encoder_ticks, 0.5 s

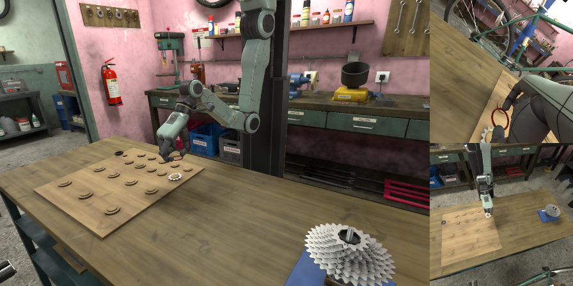R joints 30 4 126 8 -93 -11, 509 -193 98, 1 -1 -100, 96 -28 2, 20, tips 23 29 129, 23 83 130, 8 52 82, -13 49 73. Torso joints 645. Base. Camera 1150 226 450, -86 -36 -37, -37 93 -5
2389,2089,3487,2141,992,1924,20,23,29,129,23,83,130,8,52,82,-13,49,73,645,0,0,2048

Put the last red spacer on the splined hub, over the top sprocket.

2138,2138,3468,1987,967,2121,16,23,31,128,23,79,128,8,52,82,-13,49,73,645,0,0,2048
